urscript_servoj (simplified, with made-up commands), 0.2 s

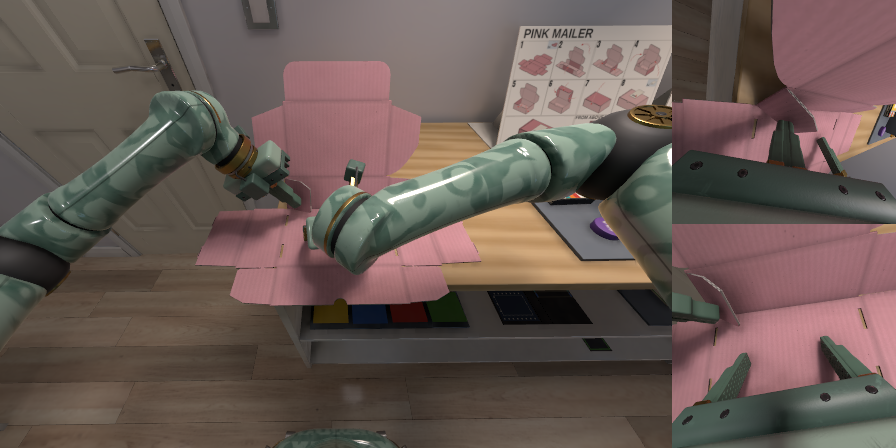R joints 111 16 -100 124 85 -108 139, 500 -5 868, 63 8 -77, 12 -99 0, 96. L joints 81 37 -53 106 113 -98 92, 557 85 896, 15 -54 -83, 0 -84 54, 0. Torso joints 179. Base. Head 0 49. Camera 218 0 1208, 66 0 -75, 0 -100 0
right: servoj([1.9442, 0.2800, -1.7441, 2.1649, 1.4888, -1.8919, 2.4323])
right: rq_move(33)
left: servoj([1.4056, 0.6426, -0.9289, 1.8464, 1.9734, -1.7083, 1.6141])
left: rq_move(255)
set_torso([0.179])
set_base([0.000, 0.000, 0.0000])
set_head([-0.0015, 0.8492])

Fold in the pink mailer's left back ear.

right: servoj([1.9259, 0.2871, -1.7498, 2.1542, 1.4760, -1.8758, 2.4146])
right: rq_move(32)
left: servoj([1.4243, 0.5773, -0.9690, 1.7805, 1.9302, -1.7235, 1.6175])
set_base([0.000, 0.000, -0.0001])
